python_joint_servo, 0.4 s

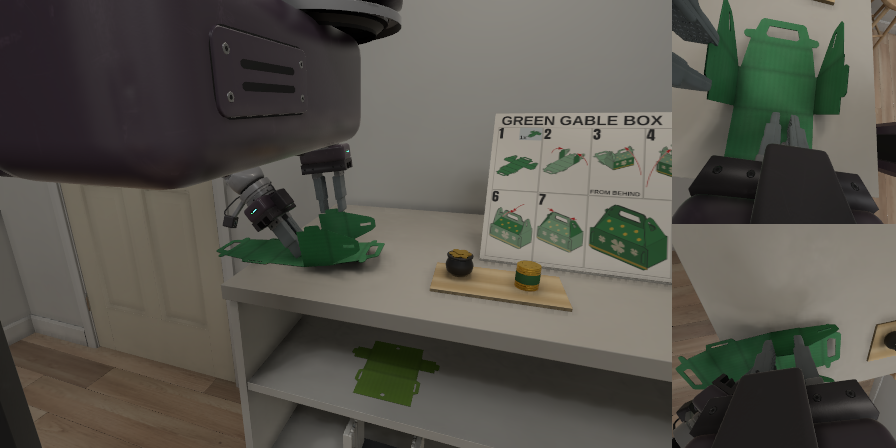R joints -22 73 -3 74 -12 39 30, 519 -33 87, -1 -14 -99, 3 -99 14, 29. L joints -6 67 32 72 -96 -40 15, 434 5 19, -1 -65 -76, -100 1 1, 14. Torso joints 843. Base. Camera -196 -304 290, 89 33 -30, 34 -94 -2
right.servo_j([-0.387, 1.281, -0.047, 1.300, -0.205, 0.679, 0.522])
right.gripper.move(0.029)
left.servo_j([-0.105, 1.166, 0.550, 1.256, -1.682, -0.706, 0.268])
left.gripper.move(0.014)
torso.move(0.843)
base.move(0.000, 0.000, 0.000)

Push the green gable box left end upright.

right.servo_j([-0.385, 1.284, -0.048, 1.296, -0.205, 0.681, 0.519])
right.gripper.move(0.043)
left.servo_j([-0.107, 1.172, 0.550, 1.252, -1.681, -0.703, 0.270])
